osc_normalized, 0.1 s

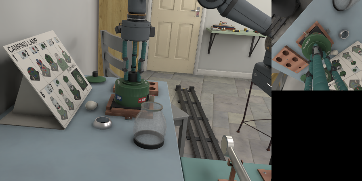R 636 61 128, 0 0 -100, -1 100 0, 38. Camera 590 985 406, 3 -94 -34, -100 -6 7

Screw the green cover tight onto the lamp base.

[0.000, 0.000, 0.000, 0.000, 0.002, -0.006, 0.18]
